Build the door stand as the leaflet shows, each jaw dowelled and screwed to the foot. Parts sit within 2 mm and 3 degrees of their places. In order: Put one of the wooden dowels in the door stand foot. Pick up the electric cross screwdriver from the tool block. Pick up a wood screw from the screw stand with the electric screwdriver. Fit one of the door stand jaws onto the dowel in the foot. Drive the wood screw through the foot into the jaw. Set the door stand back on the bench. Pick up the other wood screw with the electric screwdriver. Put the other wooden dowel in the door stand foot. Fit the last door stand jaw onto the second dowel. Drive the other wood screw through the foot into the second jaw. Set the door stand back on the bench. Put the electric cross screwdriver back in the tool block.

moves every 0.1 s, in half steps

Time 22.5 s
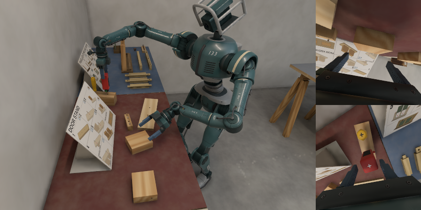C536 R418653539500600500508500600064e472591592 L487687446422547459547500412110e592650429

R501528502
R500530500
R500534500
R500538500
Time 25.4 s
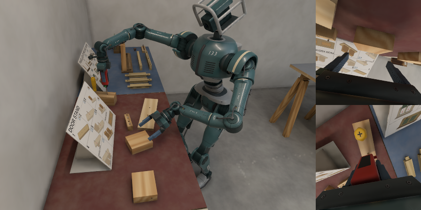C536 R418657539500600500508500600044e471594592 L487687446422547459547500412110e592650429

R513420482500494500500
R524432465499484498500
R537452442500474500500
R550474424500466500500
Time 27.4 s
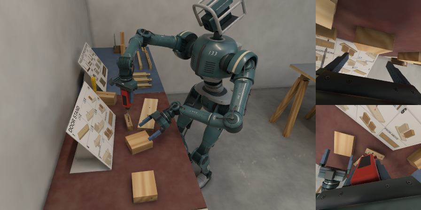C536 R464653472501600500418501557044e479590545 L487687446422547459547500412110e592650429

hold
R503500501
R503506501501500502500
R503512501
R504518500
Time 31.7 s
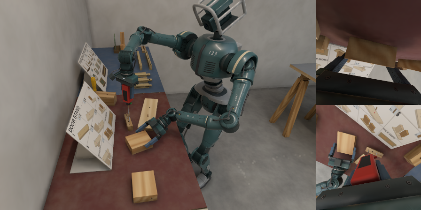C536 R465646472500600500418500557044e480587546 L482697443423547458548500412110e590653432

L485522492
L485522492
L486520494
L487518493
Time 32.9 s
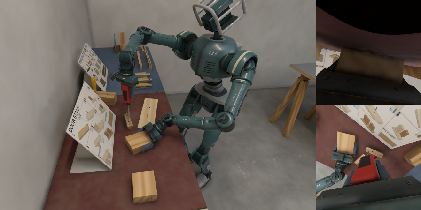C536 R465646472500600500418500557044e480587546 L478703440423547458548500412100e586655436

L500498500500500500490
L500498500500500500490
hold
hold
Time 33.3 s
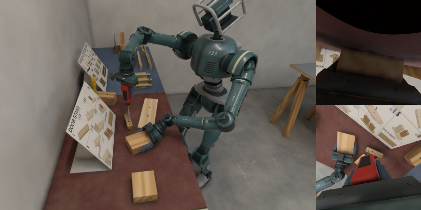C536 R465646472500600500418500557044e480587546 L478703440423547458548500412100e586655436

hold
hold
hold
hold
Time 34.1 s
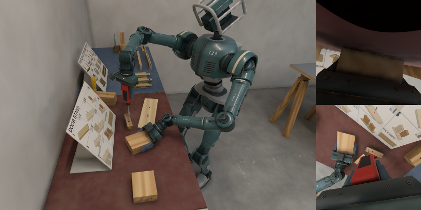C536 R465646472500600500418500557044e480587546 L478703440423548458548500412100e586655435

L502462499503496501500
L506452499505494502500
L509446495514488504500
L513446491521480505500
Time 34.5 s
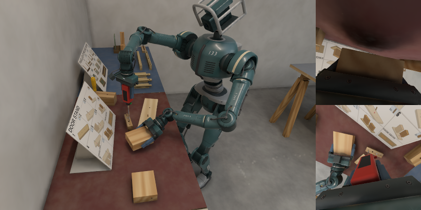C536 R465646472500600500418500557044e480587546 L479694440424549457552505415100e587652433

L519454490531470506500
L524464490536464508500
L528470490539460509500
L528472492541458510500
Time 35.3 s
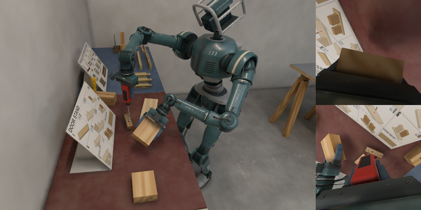C536 R465646472500600500418500557044e480587546 L489680438443567452582548469100e588654434

L524472515540460508500
L523472517540460508500
L521470523541460510500
L518470525541458510500
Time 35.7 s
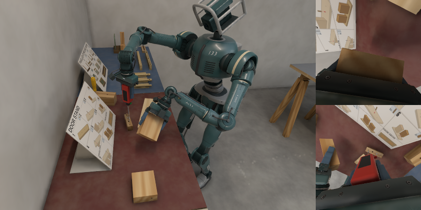C536 R465646472500600500418500557044e480587546 L494674441452577459582556510100e586657437

L513472534541458510500
L509478543540460508500
L507488555540460508500
L499494566541460510500
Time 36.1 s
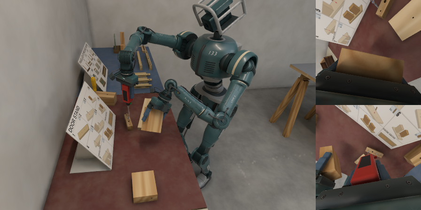C536 R465646472500600500418500557043e480587546 L496670450458586470570552550100e581660445

L492500579541460510500
L489506587541460510500
L485506592541460510500
L482504591540460508500
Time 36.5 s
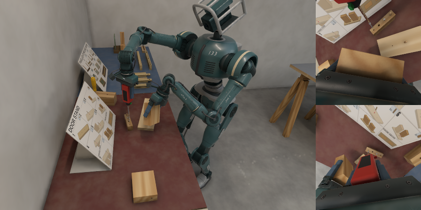C536 R465646472500600500418500557043e480587546 L494671465458589483550538578100e575666458

L478500591542460507500
L476500587541460510500e480514569
L478502577537464510500e489508544
L480508565529470507500e496504518
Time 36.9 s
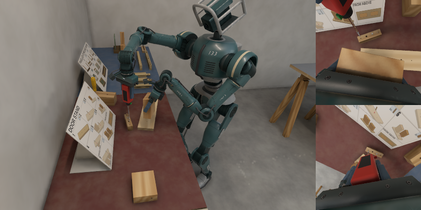C536 R465646472500600500418500557043e480587546 L489671485455589499519511597100e571669472

L486516546521480505500e501502502
L491520530514488504500e508506503
L498516513507494501500e508506503
L500504504503498501500
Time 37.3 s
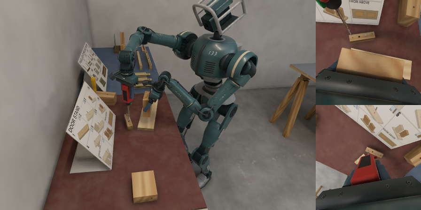C536 R465646472500600500418500557043e480587546 L487675492453588503509501600100e571670473

hold
hold
L500508500
L501518502
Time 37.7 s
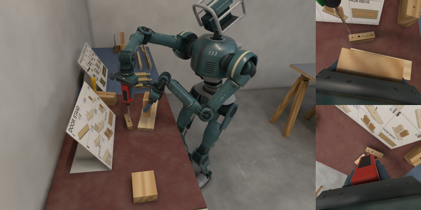C536 R465646472500600500418500557043e480587546 L487677493453588504508500600100e572670473

L500528504
L499532507
L501530506
L502524504
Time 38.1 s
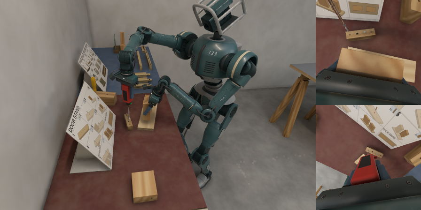C536 R465646472500600500418500557043e480587546 L487683494453588504508500600100e574672474

L500520500
L500516500
L500512500
L501508502
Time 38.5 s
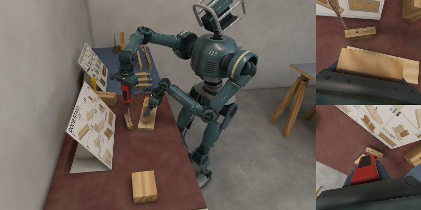C536 R465646472500600500418500557043e480587546 L487686494453588504508500600100e576673474

hold
hold
hold
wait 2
L501508502
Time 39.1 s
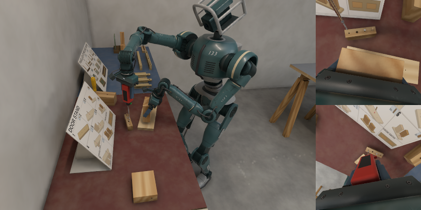C536 R465646472500600500418500557043e480587546 L487686494453588504508500600100e576673474

L501514502
L501518502
L501522502
L501526502
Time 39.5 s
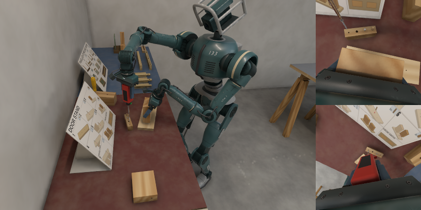C536 R465646472499600500418500557043e480587546 L487687494453588504508500600100e576674474

L501530502
L501532502
L501536502
L501538502
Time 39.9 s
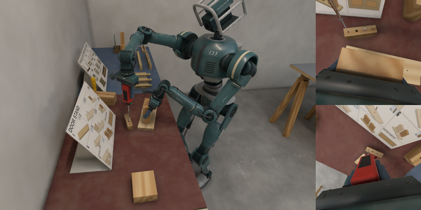C536 R465646472499600500418500557043e480587546 L487689494452588504508500600100e577674474

L501538502499500498500
L501540502
L503542501
L504542503
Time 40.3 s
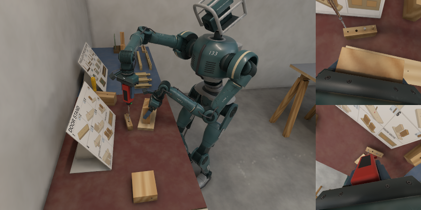C536 R465646472499600500418500557043e480587546 L486689494451587504508500600099e578674474

L504542503498500496490
L504544503500500496490
L504544503499500494490
L504546503
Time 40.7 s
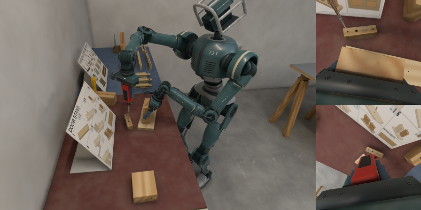C536 R465646472499600500418500557043e480587546 L486690494451587504508500600100e578675474

L504546503
L504546503499500494490
L504544503499500494490
L504544503499500494490
L504544503499500494490
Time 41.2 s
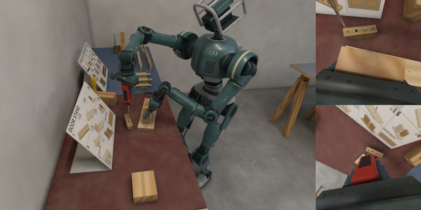C536 R465646472499600500418500557043e480587546 L486690494450587504508500600100e579675474

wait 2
L503536501
L503528501
L502520499
L500514500498500492510
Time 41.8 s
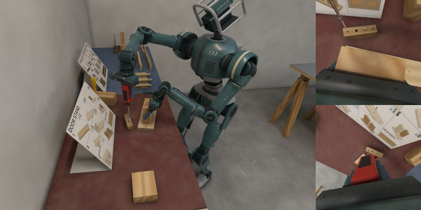C536 R465646472500600500418500557043e480587546 L486691494451587504508500600101e579675474

hold
L498506501
hold
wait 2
L502496499
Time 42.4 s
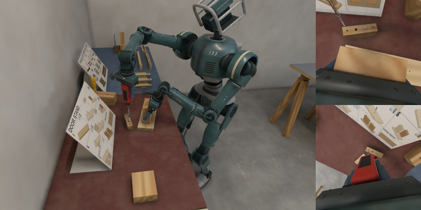C536 R465646472500600500418500557043e480587546 L486691494453588504508500600110e578675474

L506484499
L511460499
L517442498500500500500
L518436500
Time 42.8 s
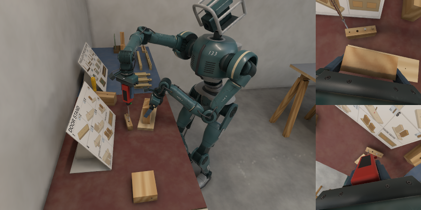C536 R465646472500600500418500557043e480587546 L489684493453588504508500600110e576673473

L518440500
L513454500
L509470500
L504486500
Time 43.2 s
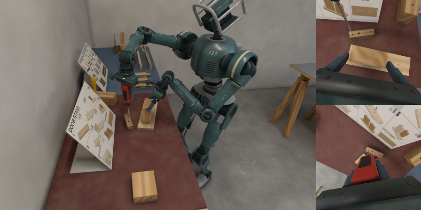C536 R465646472500600500418500557043e480587546 L491674493453588504508500600110e573671473

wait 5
L500502500
hold
hold
hold
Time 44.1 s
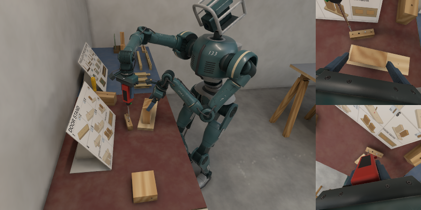C536 R465646472500600500418500557043e480587546 L492673493453588504508500600110e573671473

Le500494482
L500500500e498482454
Le494470433
L500500500e493462427
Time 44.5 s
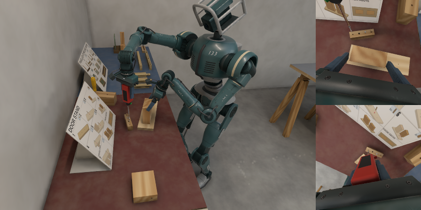C536 R465646472500600500418500557043e480587546 L491673493453588503508500600110e573668465

Le494456429
Le493452436
hold
Le498486483
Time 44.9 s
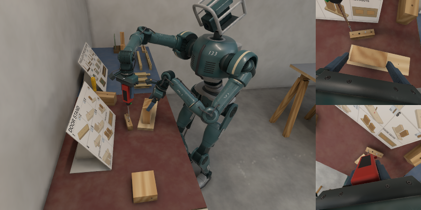C536 R465646472500600500418500557043e480587546 L492674493453588504508500600110e571660453

hold
hold
L500500500
L500498500
L504486500
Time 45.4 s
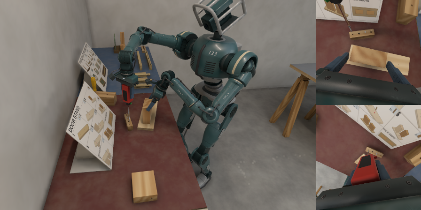C536 R465646472500600500418500557043e480587546 L492673493453588504508500600110e571659452

L511474499498502501500
L515462499492506502500
L516458496483510502500
L516458496471516502500
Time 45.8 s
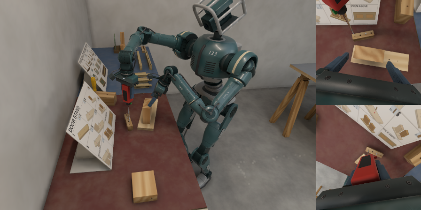C536 R465646472500600500418500557043e480587546 L495665493452588499513509599110e569656450

L512466493462522502500
L508478494454526504500
L505486493450528504500
L505490493450530504500
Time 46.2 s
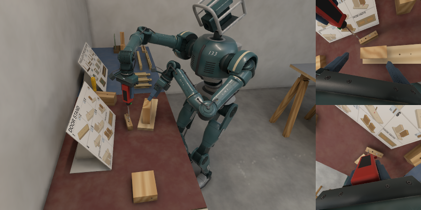C536 R465646472500600500418500557043e480587546 L496661491448583480531541586110e565648447

L506492494450530504500
L508494494450530504500
L508496494449530502500
L509494495449530502500
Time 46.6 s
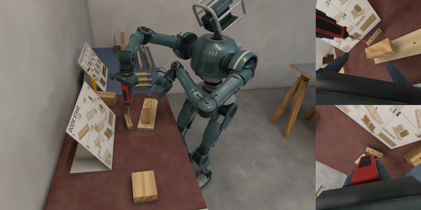C536 R465646472500600500418500557043e480587546 L498660490439571464546568557110e563640444

L509494495450530504500
L507494496450530504500
L508494498450530504500
L509492500450530504500
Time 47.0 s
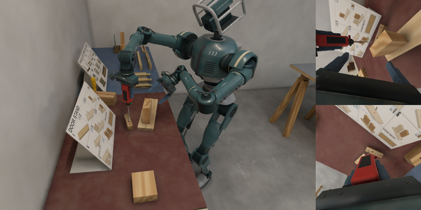C536 R465646472500600500418500557043e480587546 L499658489428553455552584517110e561633442

L509494500450530504500
L507494501450530504500
L507494501450530504500
L508492503450530504500e490450498
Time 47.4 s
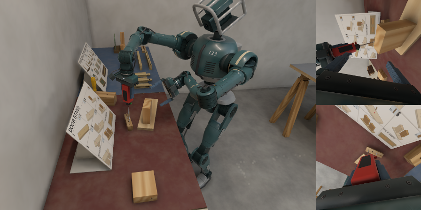C536 R465646472500600500418500557043e480587546 L501657489417534456548584474110e560624441

L508494503450530504500
L506494503450530504500
L506496503450530504500
L505500504450530504500
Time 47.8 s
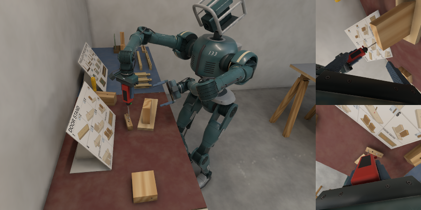C536 R465646472500600500418500557043e480587546 L502656489408519465537571441110e558614441

L503502505450530504500
L501504506450530504500e503484496
L500506509450530504500e517506480
Re504492498 L501510506450528504500e529518469
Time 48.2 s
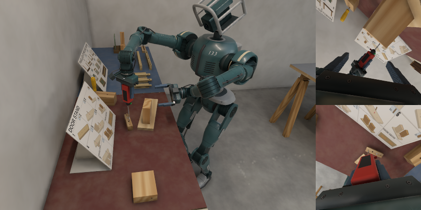C536 R465646472500600500418500557043e480587546 L502657491401505484516541410110e559610440

Re504492498 L501512506450528504500e533518464
L504516507452528503500e534516466
L506526506456526503500e532516470
L509546504466522504500e531540477
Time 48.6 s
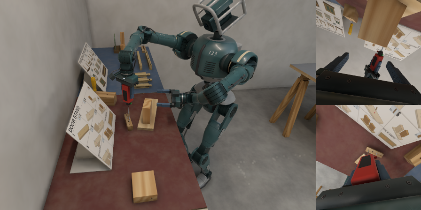C536 R465646472500600500418500557043e480586546 L503662492400500503497509400110e565614433

L511566503477516503500e533564480
L508580503487508500500e535584488
L498580501e535590497
L483568502e531582504
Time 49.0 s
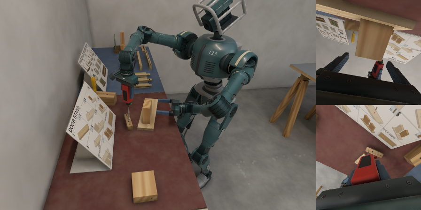C536 R465646472500600500418500557043e480586546 L504678493400500508492500400110e572629431

L470554502500500500500e526566507
L462534502e519550510
L464520501e512534510
L478508501e505516504
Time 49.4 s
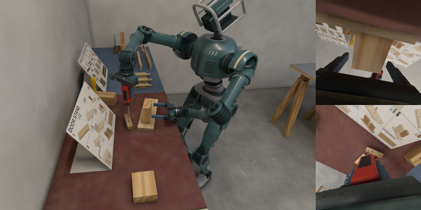C536 R465646472500600500418500557043e480586546 L497684493400500508492500400110e576641432

hold
L500500500
hold
L500502500
L493506499e504508503
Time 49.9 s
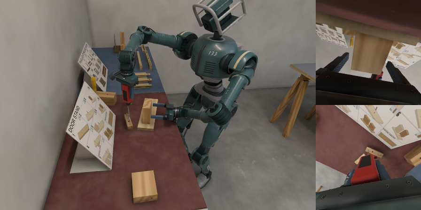C536 R465646472500600500418500557043e480586546 L496685493400500508492500400110e576642433

L484512499502500499500e506516506
L471516497e506524511
L463518499
L458514502
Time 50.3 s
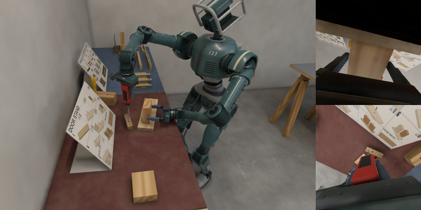C536 R465646472500600500418500557043e480586546 L490688493400500508492501400110e577645435

L456508503
L461506503
L470506502502500499500
L483502502
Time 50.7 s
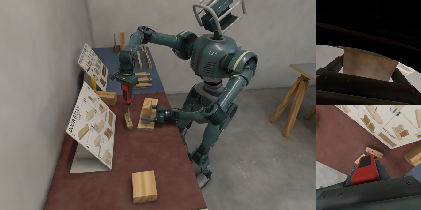C536 R465646472500600500418500557043e480586546 L482690494400500508492501400110e573646438

hold
hold
L500500500500500500460
L500500500500500500460
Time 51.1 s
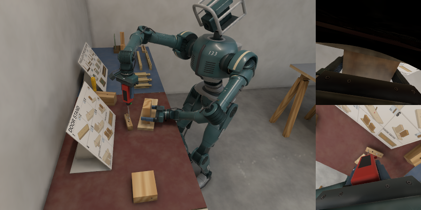C536 R465646472500600500418500557043e480586546 L482689494400500508492502400102e572646439

L500500500500500500460
L502500499500500500460
L502500499500500500490
L502500499500500500490
L502500499500500500490
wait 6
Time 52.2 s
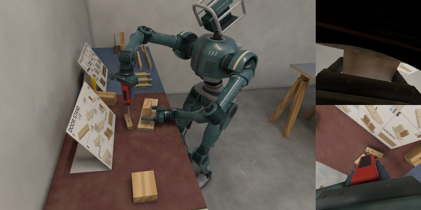C536 R465646472500600500418500557043e480586546 L482689494400500508492501400100e572646439

hold
L500496500
L500490500
L503478501504500500500
L504464503512500501500
L506458503524498499500
